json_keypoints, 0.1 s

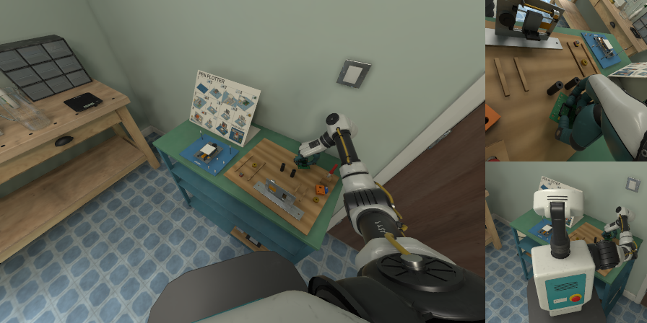R 477 -424 60, -1 -1 -100, 26 97 -1, 10, tips 17 29 106, 18 64 108, 6 44 64, -10 41 57, -21 41 52. Base. Head -15 48. Camera 82 -26 655, 62 -17 -76, -26 -97 0
{"arm": {"points": [477.8, -423.6, 179.9, 473.3, -438.6, 60.0, 481.0, -410.1, 59.8], "thumb": [17.5, 29.3, 106.5], "index": [17.6, 64.0, 107.8], "middle": [6.3, 43.7, 64.4], "ring": [-9.5, 41.1, 57.1], "little": [-21.4, 40.5, 52.2]}, "base": [0.0, 0.0, 0.000], "head": [-0.260, 0.837]}

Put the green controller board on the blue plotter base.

{"arm": {"points": [496.8, -389.2, 213.2, 492.6, -398.5, 93.2, 499.7, -379.8, 93.2], "thumb": [17.7, 37.8, 102.5], "index": [19.0, 55.1, 103.9], "middle": [6.2, 44.2, 63.6], "ring": [-10.1, 41.5, 56.6], "little": [-21.2, 41.0, 51.9]}, "base": [0.0, 0.2, 0.000]}
